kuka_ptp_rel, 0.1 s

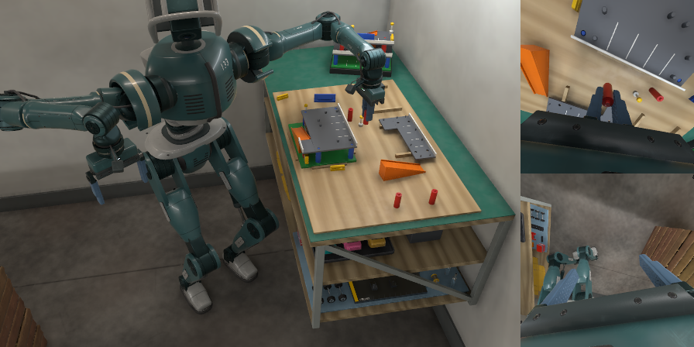R joints 26 109 -6 125 -64 98 -149, 287 -385 257, 0 0 -100, 0 -100 0, 110. L joints 92 89 -89 110 -90 93 91, 364 452 129, 1 1 -100, -94 35 0, 17. Torso joints 346. Base. Camera 1222 -647 1071, -60 45 -66, 63 78 -4

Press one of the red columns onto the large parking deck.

R: PTP_REL {A1 0.14, A2 -0.01, A3 -0.15, A4 0.05, A5 -0.03, A6 -0.01, A7 0.00}
L: PTP_REL {A1 2.38, A2 -1.92, A3 -1.99, A4 3.43, A5 0.49, A6 0.16, A7 6.49}
L: GRIP(0.3)
